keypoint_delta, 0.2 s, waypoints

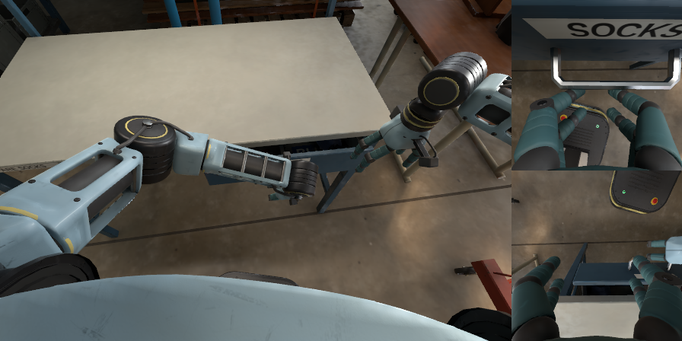R 299 455 293, -1 100 0, -99 -1 -12, 99, tips 18 -58 131, 19 58 131, -19 58 131, -19 -58 131. L 87 636 292, -4 95 31, 99 0 12, 30, tips 19 23 131, 19 -23 131, -19 -23 131, -19 23 131. Base. Head 7 60. Camera 1346, 0 87 50, 100 0 0

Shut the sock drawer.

R500500501504500500495500499t500500500i500500500m500500500r500500500 L495503536504497507495497506t500501500i500500500m500500500r500500500 B500500500
